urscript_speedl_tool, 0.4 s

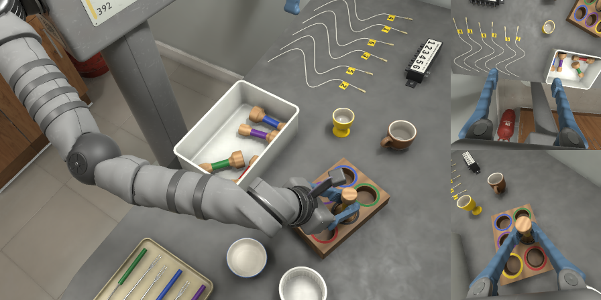R 134 777 374, 63 70 33, 46 0 -89, 16. L 102 552 765, 0 100 0, -62 0 -78, 124. Camera 860, -12 82 56, 99 14 0

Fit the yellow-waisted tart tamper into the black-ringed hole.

speedl(in_tool([0.000, 0.000, 0.000, 0.00, 0.00, 0.00]), a=5) # right
rq_move(145) # right
speedl(in_tool([0.000, 0.000, 0.000, 0.00, 0.00, 0.00]), a=5) # left
rq_move(0) # left
